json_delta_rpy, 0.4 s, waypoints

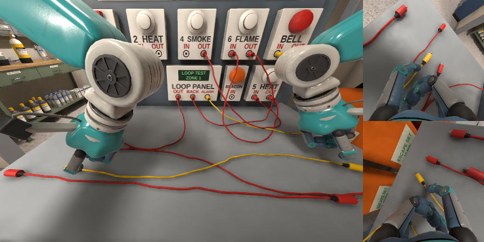R 363 -350 48, -22 -60 -77, 27 72 -64, 0, tips 0 24 80, 16 0 123, 0 -5 97, -16 0 123. L 336 196 48, 5 63 -78, 6 78 63, 0, tips 0 -23 79, 16 0 123, 0 6 96, -17 0 123. Base. Head 0 32. Camera 166 0 245, 85 0 -53, 0 -100 0

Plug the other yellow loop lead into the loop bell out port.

{"right": {"position": {"x": -0.5, "y": -1.6, "z": -1.4}, "rotation": {"roll": 0.0, "pitch": 0.0, "yaw": 0.1}, "thumb": {"thumb_x": 0.0, "thumb_y": -0.9, "thumb_z": 4.2}, "index": {"index_x": 0.2, "index_y": 0.0, "index_z": 0.7}, "middle": {"middle_x": 0.0, "middle_y": -6.0, "middle_z": -10.0}, "ring": {"ring_x": -0.3, "ring_y": 0.0, "ring_z": 1.0}}, "left": {"position": {"x": -2.0, "y": 0.0, "z": -2.0}, "rotation": {"roll": -0.1, "pitch": 0.0, "yaw": -0.1}, "thumb": {"thumb_x": 0.0, "thumb_y": 0.0, "thumb_z": 6.0}, "index": {"index_x": 0.1, "index_y": 0.0, "index_z": 0.0}, "middle": {"middle_x": 0.0, "middle_y": 6.2, "middle_z": -10.3}, "ring": {"ring_x": -0.5, "ring_y": 0.0, "ring_z": 0.1}}, "base": {"forward": 0.5, "left": 0.0, "turn_left": 0.0}}
